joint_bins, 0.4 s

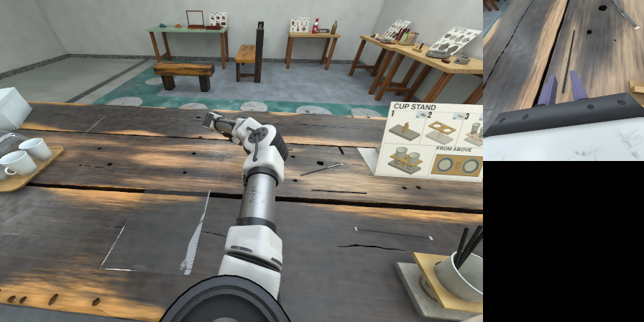R joints 29 100 -119 60 64 -96 -62, 902 -217 59, 3 -82 -57, -100 -4 1, 27. Torso joints 547. Base. Camera 251 -18 563, 71 -15 -68, -21 -98 0

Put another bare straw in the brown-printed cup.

131 124 126 126 125 133 128 62 128 128 128 128
